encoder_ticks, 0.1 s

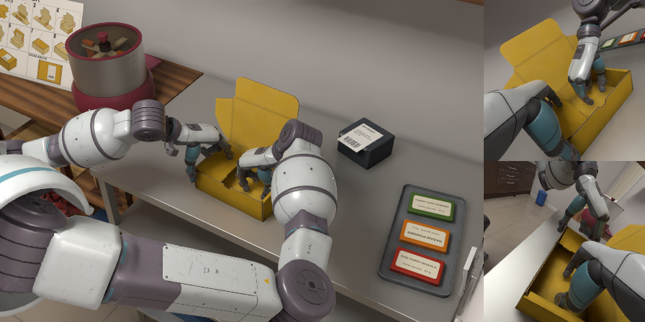R joints 73 41 -55 89 92 -73 -59, 706 -147 24, 0 1 -100, -5 100 1, 23, tips 21 28 153, 22 88 155, 9 55 93. L joints 57 26 -47 117 17 -80 41, 673 -18 68, 13 -8 -99, -95 28 -15, 69, tips 22 2 154, 22 -120 155, 8 -54 93. Torso joints 473. Base. Camera -144 -808 1085, 58 48 -66, 63 -78 -2
2884,2518,1419,3056,3098,1212,1376,23,21,28,153,22,88,155,9,55,93,2693,2343,1509,3381,2246,1138,2511,69,22,2,154,22,-120,155,8,-54,93,473,0,0,2048

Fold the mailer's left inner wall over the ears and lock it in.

2868,2514,1422,3037,3109,1224,1348,23,21,26,155,22,86,154,9,55,93,2743,2379,1505,3357,2420,1159,2358,64,21,-2,154,22,-115,156,8,-54,92,472,0,0,2048
